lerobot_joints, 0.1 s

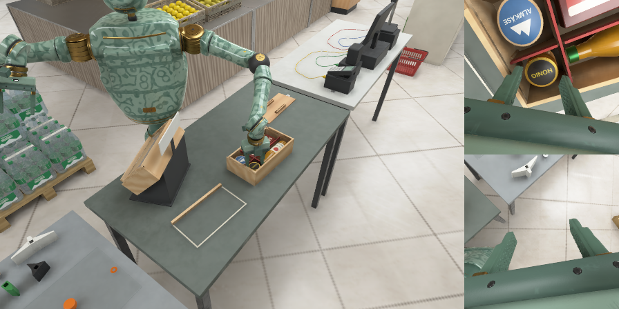R joints 96 83 -68 130 -145 122 -17, 391 -404 415, 46 -21 -86, 21 -92 34, 80. L joints 72 62 -94 80 106 -78 48, 453 443 87, 0 0 -100, -11 99 0, 55. Torso joints 457. Base. Camera 1392 224 1020, -73 9 -68, 14 99 -2
{"right_j1.pos": 96.3, "right_j2.pos": 83.1, "right_j3.pos": -68.3, "right_j4.pos": 130.1, "right_j5.pos": -144.7, "right_j6.pos": 122.4, "right_j7.pos": -16.5, "right_grip.pos": 72, "left_j1.pos": 71.6, "left_j2.pos": 62.1, "left_j3.pos": -93.9, "left_j4.pos": 79.9, "left_j5.pos": 106.3, "left_j6.pos": -78.4, "left_j7.pos": 47.6, "left_grip.pos": 50, "t1.pos": 457.2, "forward.pos": 0.0, "left.pos": 0.0, "turn_left.pos": 0.0}

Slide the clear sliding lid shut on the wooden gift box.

{"right_j1.pos": 96.3, "right_j2.pos": 83.2, "right_j3.pos": -68.3, "right_j4.pos": 130.1, "right_j5.pos": -144.7, "right_j6.pos": 122.4, "right_j7.pos": -16.5, "right_grip.pos": 72, "left_j1.pos": 74.8, "left_j2.pos": 64.1, "left_j3.pos": -93.3, "left_j4.pos": 84.4, "left_j5.pos": 107.2, "left_j6.pos": -82.7, "left_j7.pos": 50.6, "left_grip.pos": 50, "t1.pos": 457.3, "forward.pos": -0.1, "left.pos": 0.0, "turn_left.pos": 0.0}
